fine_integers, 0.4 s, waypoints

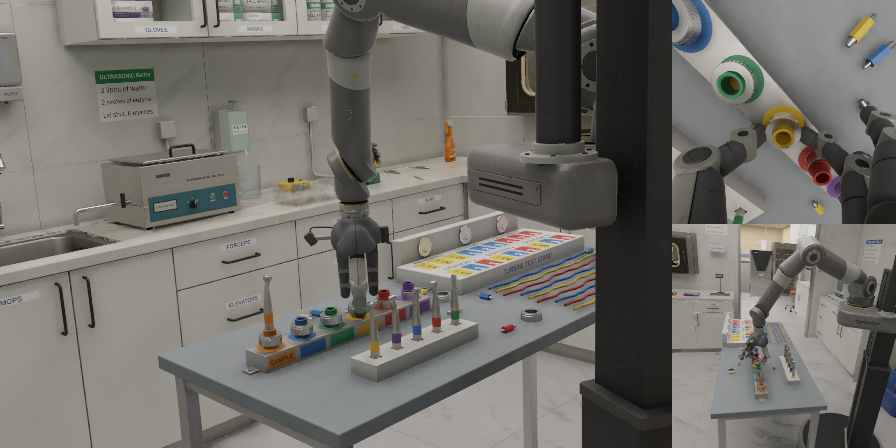R 562 202 883, 0 0 -100, 94 -33 0, 34, tips 0 -31 175, 30 95 176, 0 27 177, -30 99 175. Base. Camera -856 692 1338, 94 -30 -19, -31 -95 -6
56162,20181,88276,25625,18148,10,3432,0,-3104,17548,3034,9475,17611,0,2658,17733,-3034,9870,17501,0,0,0

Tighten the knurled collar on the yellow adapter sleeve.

56225,20371,88276,27150,15762,3,2038,0,-1159,16898,3034,9481,17604,0,-184,16640,-3034,9548,17623,-9,0,3
